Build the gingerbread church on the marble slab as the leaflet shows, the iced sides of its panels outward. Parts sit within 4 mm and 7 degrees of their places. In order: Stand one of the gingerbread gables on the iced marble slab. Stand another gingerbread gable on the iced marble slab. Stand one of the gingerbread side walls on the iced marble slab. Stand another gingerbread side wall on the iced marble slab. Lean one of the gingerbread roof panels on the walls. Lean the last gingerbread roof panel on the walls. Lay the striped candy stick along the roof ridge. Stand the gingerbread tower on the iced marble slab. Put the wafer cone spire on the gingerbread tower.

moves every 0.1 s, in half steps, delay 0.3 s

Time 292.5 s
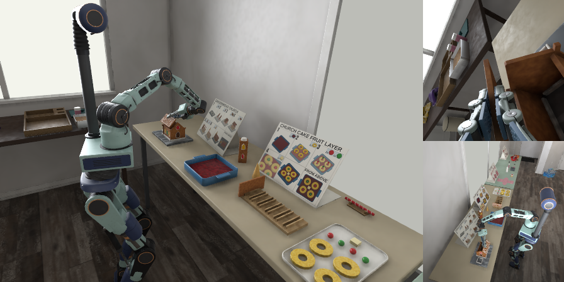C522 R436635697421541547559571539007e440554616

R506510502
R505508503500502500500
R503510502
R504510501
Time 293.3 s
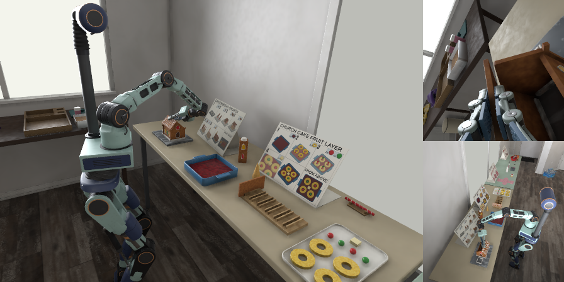C522 R438639698422540547559571539007e442559617

hold
R502502501500500500511
hold
hold
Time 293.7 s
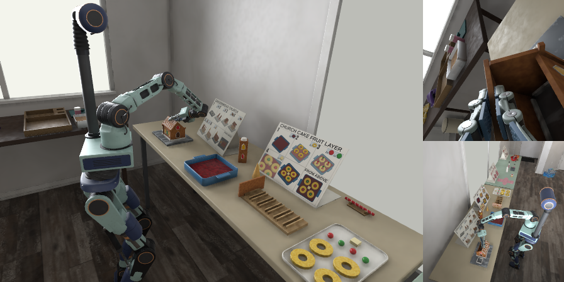C522 R439640698421540547559571539007e443560617

hold
hold
hold
R511484508
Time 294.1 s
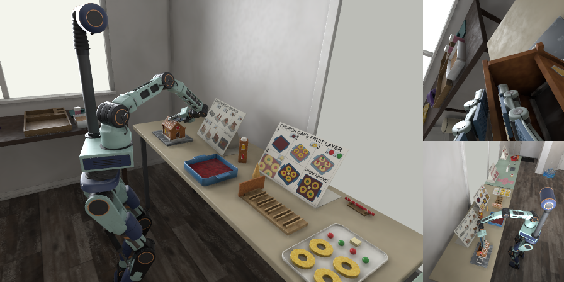C522 R439640698421540547559571539018e443560617

R527468514
R544462504
R554464486
R558474456
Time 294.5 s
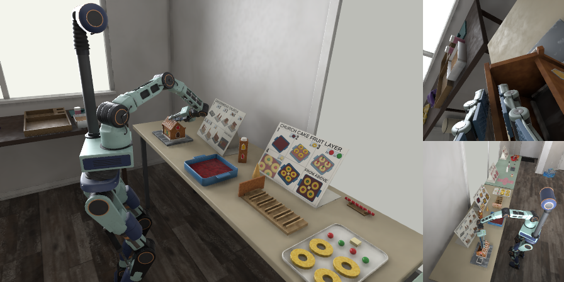C522 R442637700421540547559571539018e444560616

R561486428502500501503e523484475
R560496412
R556500410500500500505
R555502409
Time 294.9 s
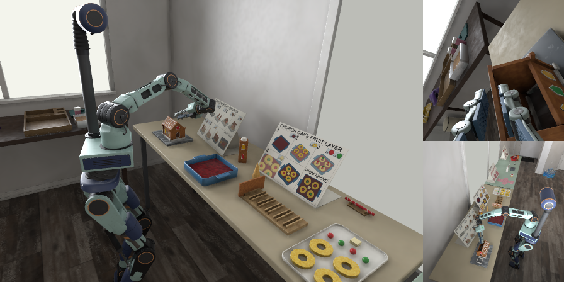C522 R454631691422540548559570539018e449559612

R553504408
R554506406497502500500
R556504407495506497504
R553502410492510494500
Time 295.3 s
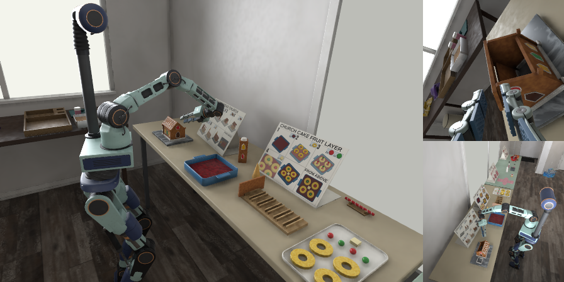C522 R467632671422540548560570539023e456555605

R555506409487514491503
R556506410486520488500e504466473
R556504410485522487500
R556504410483522486500
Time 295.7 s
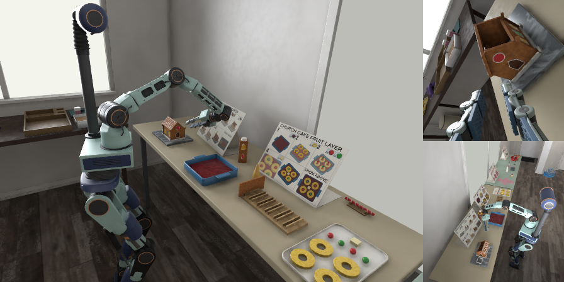C522 R479633651428546552566569530030e460550598

R557504408482522487500
R557504408484522488500
R556504410485524487500e501478478
R556504410483524486500
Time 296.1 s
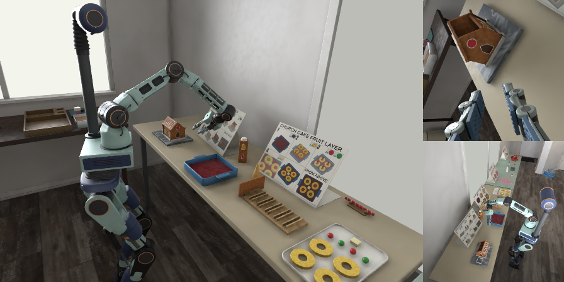C522 R492634632443559557576564509030e460542591

R555504412483522486500
R556504410483522486500
R556504410482522487500
R557504408482524487500
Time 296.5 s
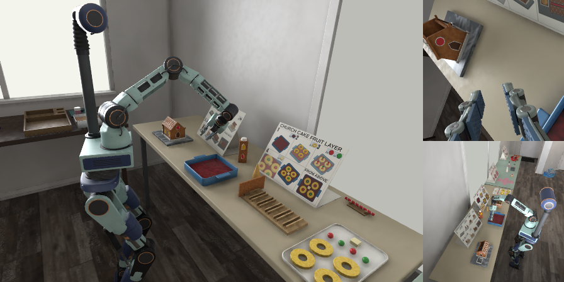C522 R505635612460570559582556488030e461538586

R556504410485524487500e504494483
R556504407483524486500e506498485
R556504410483524486500e508498486
R556502410483524486500e509500484
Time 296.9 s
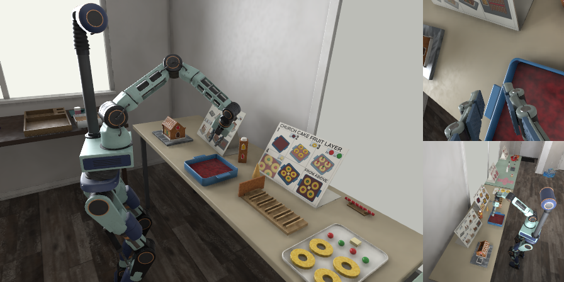C522 R517636592478580555583545467030e462535581

R556504407483524486500
R555504409483524486500
R557502406483524486500
R556504407483524486500
